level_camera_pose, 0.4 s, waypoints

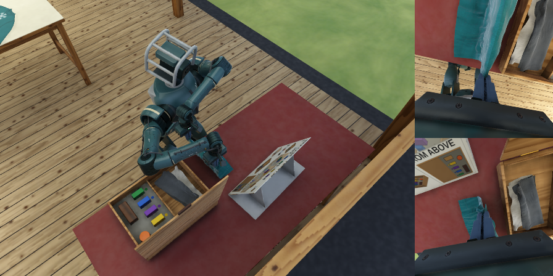R -4 1288 731, 1 100 0, -78 0 -63, 2. L -144 1292 896, 1 100 1, -76 1 -64, 2. Base. Camera 1485, -3 82 57, 100 3 0
R499822433501600500422500437002 L464823474501600501424501436002 B500500500

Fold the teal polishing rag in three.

R502825435500600501422501437000 L467826477501600501424501435000
